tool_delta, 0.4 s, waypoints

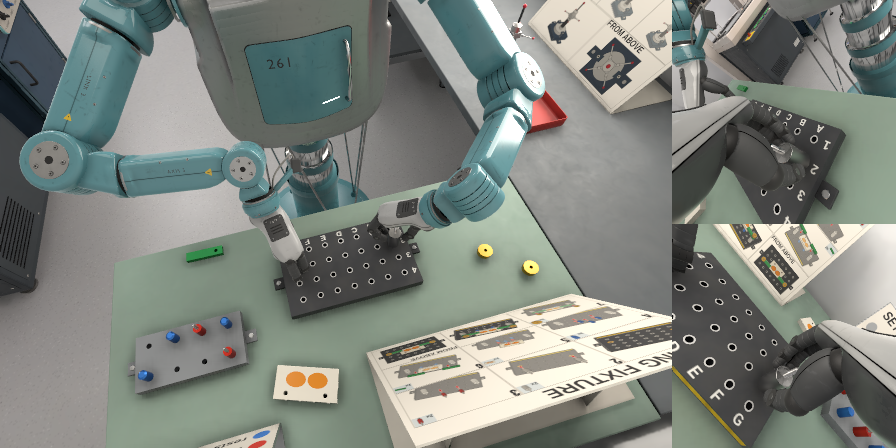R -113 665 305, 0 100 0, 43 0 -90, 28, tips 14 24 124, 24 67 125, 7 67 125. L 91 664 359, 1 100 0, 98 -1 -19, 27, tips 16 -25 124, 24 -67 125, 7 -68 125. Base. Camera 719, -4 86 50, 100 4 0

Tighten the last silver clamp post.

R500500500501500412504t500498500i500503500m500502500 L500500500501500418505t499502500i500498500m500498500 B500500500
